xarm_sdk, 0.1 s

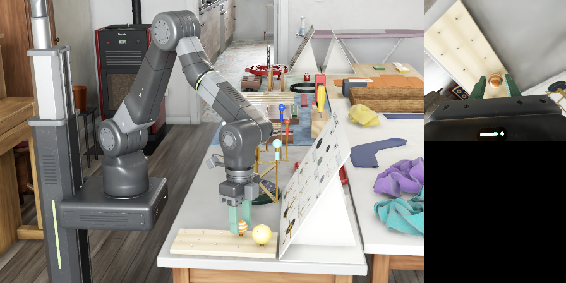R 456 -397 822, 0 0 -100, 50 87 1, 42. Camera 566 -1750 1435, -12 95 -28, 99 12 -2
arm.set_servo_cartesian([456.0, -397.2, 821.9, 179.7, 0.0, 150.0])
arm.set_gripper_position(325)

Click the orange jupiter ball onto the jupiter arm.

arm.set_servo_cartesian([456.6, -397.1, 822.0, 180.0, -0.4, 150.0])
arm.set_gripper_position(16)
